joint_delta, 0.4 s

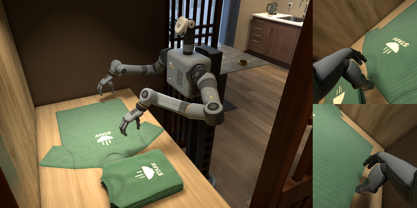R joints -12 49 11 123 43 -72 16, 486 -422 96, 0 0 -100, 100 -1 0, 70, tips 17 4 124, 28 91 125, 6 91 124, -16 89 121. L joints 39 74 -51 136 39 -74 73, 517 176 148, 0 0 -100, -100 1 0, 70, tips 17 -5 124, 27 -90 125, 6 -92 125, -16 -89 121. Torso joints 730. Base. Camera 870 1205 935, -38 -77 -50, -89 45 -1

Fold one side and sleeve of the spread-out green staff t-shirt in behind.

R488487485483483529489479t500510499i499491500m500492500r500496500 L435489442483387558527490t500494500i500506500m500506500r500505500
